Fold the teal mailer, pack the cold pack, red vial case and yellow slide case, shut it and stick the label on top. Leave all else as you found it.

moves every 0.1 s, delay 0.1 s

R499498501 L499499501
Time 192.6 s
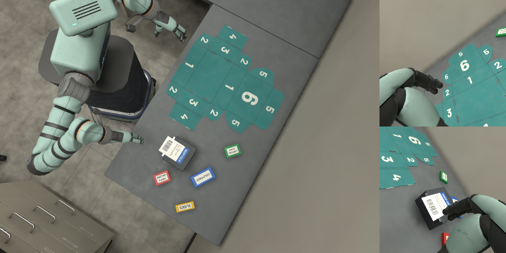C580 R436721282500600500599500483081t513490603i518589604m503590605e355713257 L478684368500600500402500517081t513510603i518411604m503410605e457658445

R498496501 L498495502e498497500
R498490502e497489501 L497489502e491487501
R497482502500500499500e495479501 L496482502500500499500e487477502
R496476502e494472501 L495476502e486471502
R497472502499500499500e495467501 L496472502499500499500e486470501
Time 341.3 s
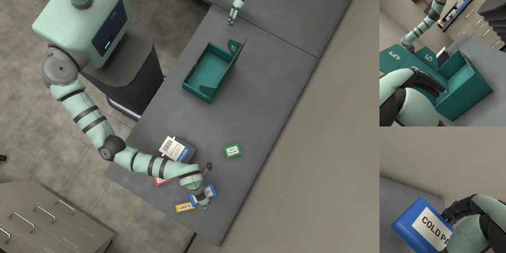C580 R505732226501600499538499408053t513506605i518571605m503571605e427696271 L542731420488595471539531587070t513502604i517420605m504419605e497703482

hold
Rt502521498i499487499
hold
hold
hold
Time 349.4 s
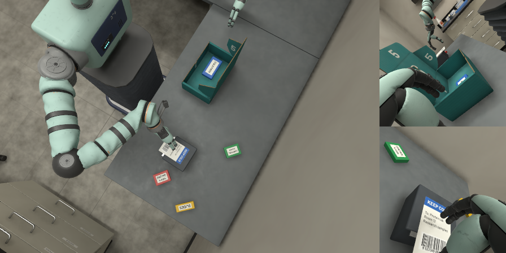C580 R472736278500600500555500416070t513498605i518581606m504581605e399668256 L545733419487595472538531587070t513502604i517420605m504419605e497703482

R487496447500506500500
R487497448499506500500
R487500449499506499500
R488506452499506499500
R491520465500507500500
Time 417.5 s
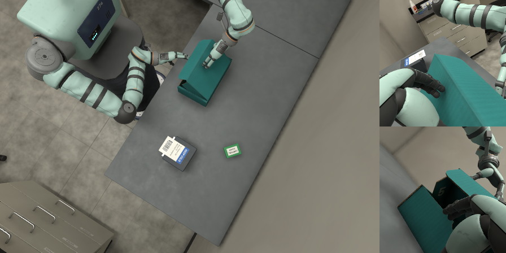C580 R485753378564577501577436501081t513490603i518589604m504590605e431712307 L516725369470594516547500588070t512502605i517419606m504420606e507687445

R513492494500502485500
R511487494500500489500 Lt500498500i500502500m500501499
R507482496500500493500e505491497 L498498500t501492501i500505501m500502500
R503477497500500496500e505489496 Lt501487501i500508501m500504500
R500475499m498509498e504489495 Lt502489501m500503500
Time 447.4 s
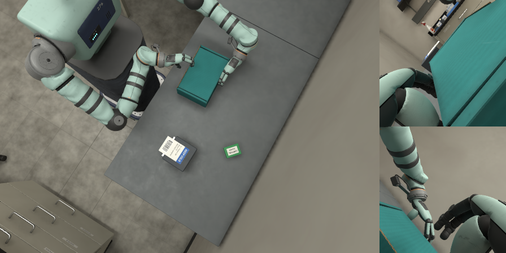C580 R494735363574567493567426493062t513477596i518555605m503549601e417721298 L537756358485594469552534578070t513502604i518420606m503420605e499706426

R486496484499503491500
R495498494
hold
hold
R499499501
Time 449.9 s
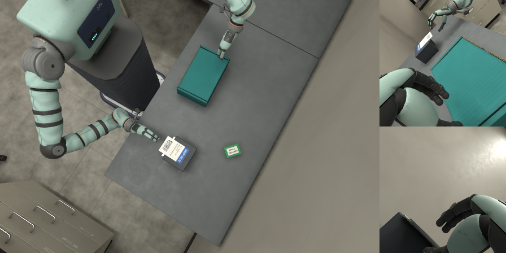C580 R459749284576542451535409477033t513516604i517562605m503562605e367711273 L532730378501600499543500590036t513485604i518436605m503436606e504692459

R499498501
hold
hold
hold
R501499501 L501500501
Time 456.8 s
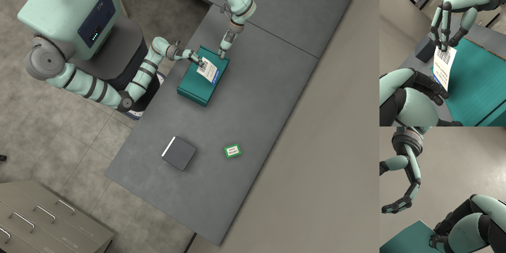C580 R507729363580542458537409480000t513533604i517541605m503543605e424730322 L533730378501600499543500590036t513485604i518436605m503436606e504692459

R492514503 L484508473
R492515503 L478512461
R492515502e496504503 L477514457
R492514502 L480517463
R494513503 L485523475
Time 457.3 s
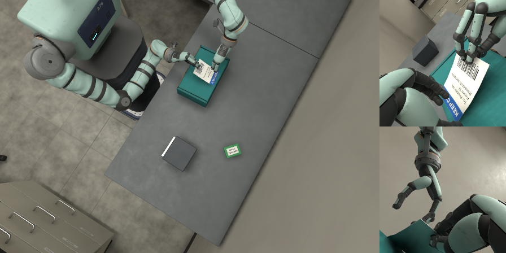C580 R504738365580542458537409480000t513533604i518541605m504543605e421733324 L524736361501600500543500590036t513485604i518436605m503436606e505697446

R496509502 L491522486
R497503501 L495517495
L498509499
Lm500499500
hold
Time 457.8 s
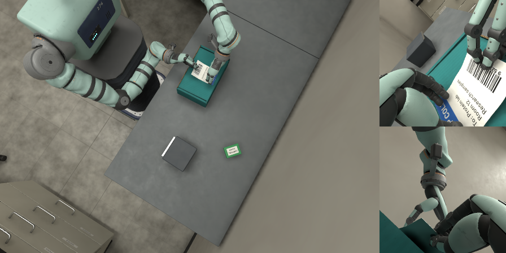C580 R502741365580542458537409480000t512533604i518542605m504543605e420734325 L521745356501600499543500590036t513485604i518436605m503437605e503702442

hold
Rt500504499i500498500m500499500 L499496501t500501500
R500499500t500499500i500501500m500499500 L497489502m500498501
Rm500501500 L486488507m500499500
Rt500498500i500502501m500502500 L475492512
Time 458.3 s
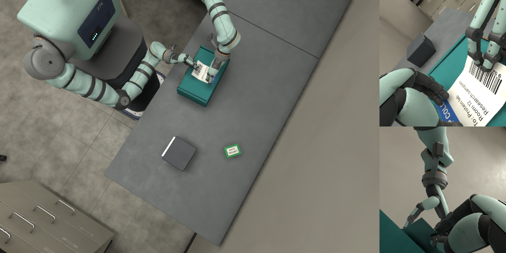C580 R503742365580542458538409480000t512532604i518541605m504543605e420734325 L520742356501600499543500590038t513486604i518436605m503435605e504701445

R498498500t500498500i500504501m500503500 L478499511m500501500
R499498499t500498500i500506501m500504500 L488506506
Rt500492500i500513501m500508500 L495511502
Rt501491500i500514501m500508500 L498511500
R499497499t501491500 L499506499
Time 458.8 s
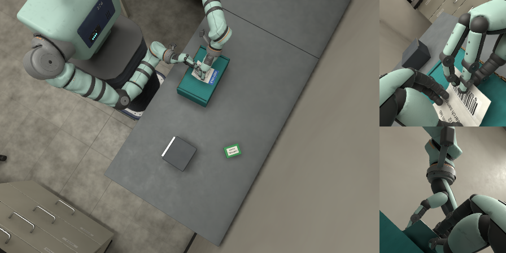C580 R503741365580542458537409480013t513525604i517550606m504551605e420734325 L513745360502600499543501590037t513487604i518437605m503437605e502703450

R499496500t500493500i500504499 L499505500t500499500m500499500
R500496500t500496500
R500496500 Lt500498500i500499500
R499496499 Lm500498501
R499496499t500502500
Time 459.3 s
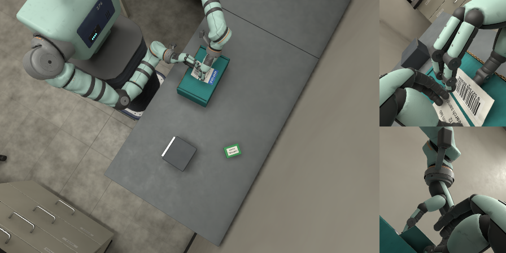C580 R503740365580542458537409480024t513517604i517554605m504554605e420733324 L513745360501600499543500590038t513487604i518437605m503437605e502703450

R499496500t500503500 Lt499497501i500499500
R499496500t500504500
R499495500t500505500 Lm500498501
R498495500
R498495500t500506499 Lm500498501
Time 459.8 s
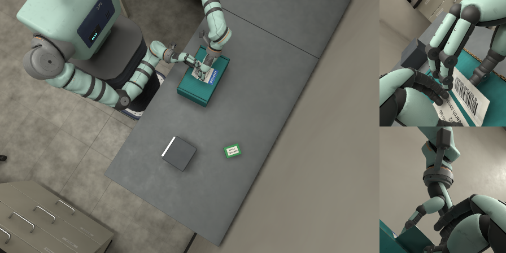C580 R503739365580542458537409480021t513520605i517554605m504554605e420733324 L513745360502600500543500590037t513486605i518436605m503436605e503702449

R498496500
R494494502t500503500
R488492505
R479492507501497502500e494503493 Lt499497499
R473492506502493505500e492502485 L499504500m500497501
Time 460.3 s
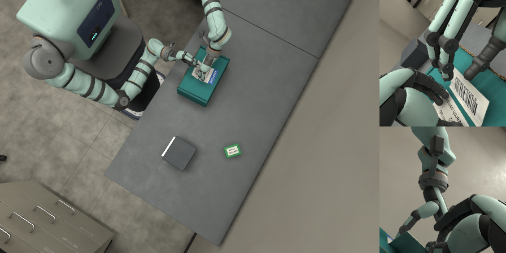C580 R499736367580543459538410480017t513524604i517554605m504554605e418734323 L513745360502600500543500590037t513486605i518436605m503436605e503703449

R475493501503490508500e491499476 L499497500
R480494495504488511500e493494470 L497489501
R484492491504487512500 L484487507t501500500m500499500
R485488488504488513500 L471491514t501502500m500502499
R486483485503490515500 L475499512
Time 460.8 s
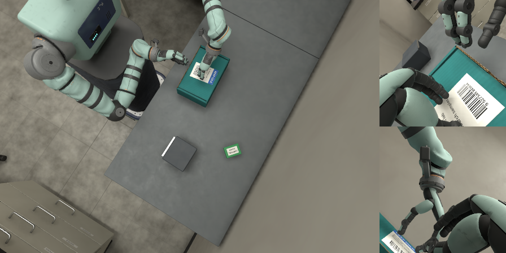C580 R488733366577560479558420485017t513525605i517554605m504554605e414731307 L508742362502600499543500590036t512484604i518436605m503434606e503701455

R488478482503491516500e496481469 L486506507
R491475479503492516500e498479471 L495511502
R492474478502493517500e498479474 L499512500
R492474477502493517500e499478476 L500507500
R491476480502493516500e500477478 L499504501
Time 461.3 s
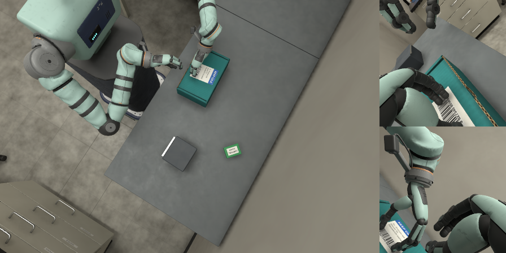C580 R481720355555584495583445494017t513525605i517554605m504554605e412720292 L503745365501600499543500590037t513486604i518436605m503436605e501703457

R494485488501496510500 Lm500500501
L500502501i500500501
L500495501t500497500i500501500
R500499501 L500485501t500492500i500504500m500502500
L501472504500499500500t500500501i500500499m500500499
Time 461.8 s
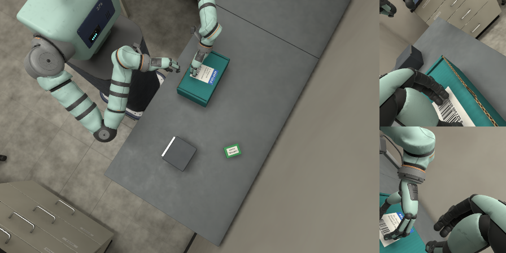C580 R480717352547588498588453496017t513525605i517554605m504554605e413716289 L504744365501600499543500590036t513485604i518436605m503436605e502702457

L503465510499497500500t500502500i500499500m500499500
L508469522499494500500m500499500
L513475532498492501500
L516478536498491502500t500501500
L516478536498491502500
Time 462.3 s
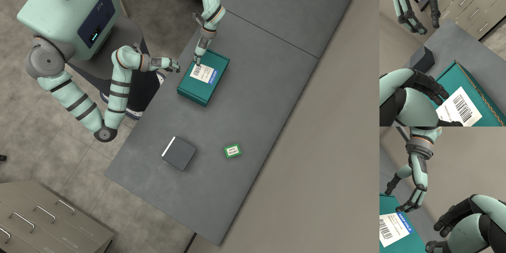C580 R479717352547588498588453496017t513525605i517554605m504554605e413716289 L508729376501600497534503594037t513485604i518436605m503436605e501691471

L516478536498491501500
L516478536498491501500
L516478536498490502500
L514480533498491501500
L508487520499495500500
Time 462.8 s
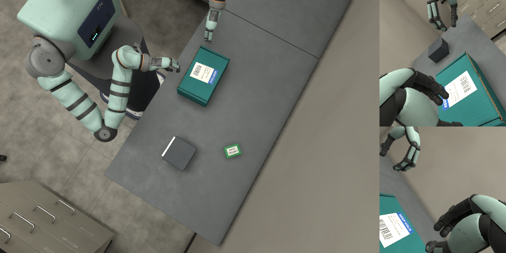C580 R480717352547588498588453496017t513525605i517554605m504554605e413716289 L519716397499600491515509599037t513486604i518436605m503436605e492680489

L502495506500498500500
hold
hold
hold
L498498500
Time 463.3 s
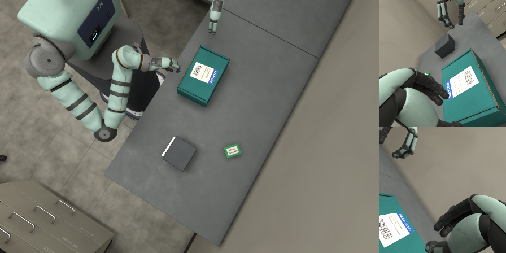C580 R480717352547588498588453496017t513525605i517554605m504554605e413716289 L520716399499600491513509599037t513486604i518436605m503436605e491679490

hold
R498498500 L497498500
R498498500
hold
hold
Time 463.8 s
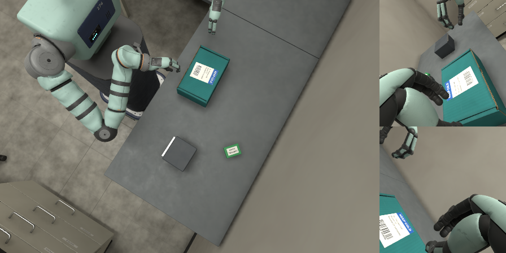C580 R479717352547588498588453496017t513525605i517554605m504554605e413716289 L519715399499600491513509599037t513486604i518436605m503436605e491679490

hold
hold
hold
hold
hold
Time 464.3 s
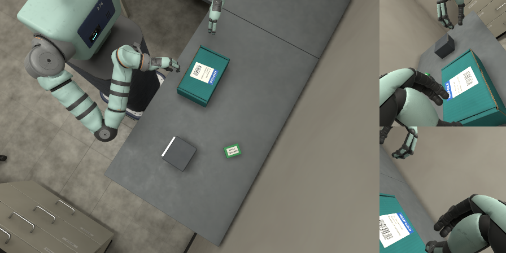C580 R479717352547588498588453496017t513525605i517554605m504554605e413716289 L519715399499600491513509599037t513486604i518436605m503436605e491679490

hold
hold
hold
hold
hold
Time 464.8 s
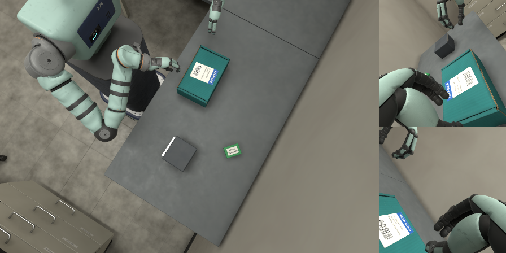C580 R479717352547588498588453496017t513525605i517554605m504554605e413716289 L519715399499600491513509599037t513486604i518436605m503436605e491679490

done
